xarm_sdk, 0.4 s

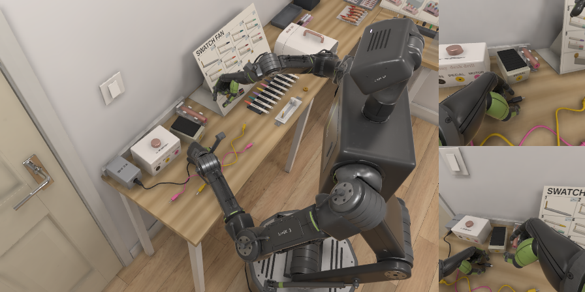R 462 -225 184, 29 53 -80, 88 -48 0, 17, tips 15 24 124, 15 69 126, 6 43 74, -10 40 66, -22 39 60. L 487 -114 14, -21 -57 -80, -94 35 1, 15, tips 15 -26 124, 15 -68 126, 6 -44 74, -10 -40 66, -21 -39 59. Base. Camera 261 661 1119, 13 -59 -80, -97 -23 1
right.set_servo_cartesian([462.3, -225.5, 184.3, 179.8, -37.2, 61.6])
right.set_gripper_position(152)
right.move_thumb(15.0, 24.1, 124.2)
right.move_index(15.1, 69.1, 125.6)
right.move_middle(6.4, 43.4, 73.9)
right.move_ring(-10.2, 39.8, 66.0)
right.move_little(-21.7, 38.7, 59.7)
left.set_servo_cartesian([487.2, -113.9, 14.4, 179.6, -37.2, -110.1])
left.set_gripper_position(130)
left.move_thumb(15.3, -25.9, 124.2)
left.move_index(15.2, -67.6, 125.5)
left.move_middle(6.2, -43.6, 73.9)
left.move_ring(-10.2, -40.0, 65.9)
left.move_little(-21.1, -39.2, 59.3)
base.move(0.0, 0.0, 0.0)

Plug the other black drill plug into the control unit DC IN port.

right.set_servo_cartesian([462.5, -225.5, 184.2, 179.8, -37.2, 61.6])
right.set_gripper_position(151)
right.move_thumb(15.1, 23.9, 124.2)
right.move_index(15.0, 68.8, 125.6)
right.move_middle(6.3, 43.3, 73.5)
right.move_ring(-10.3, 40.0, 65.5)
right.move_little(-21.5, 38.7, 59.7)
left.set_servo_cartesian([487.0, -113.9, 13.2, 179.6, -37.2, -110.0])
left.set_gripper_position(46)
left.move_thumb(14.4, -31.4, 124.2)
left.move_index(15.8, -59.6, 125.7)
left.move_middle(6.3, -43.7, 73.1)
left.move_ring(-10.3, -40.1, 65.3)
left.move_little(-21.5, -39.2, 59.4)
base.move(0.1, 0.1, 0.0)
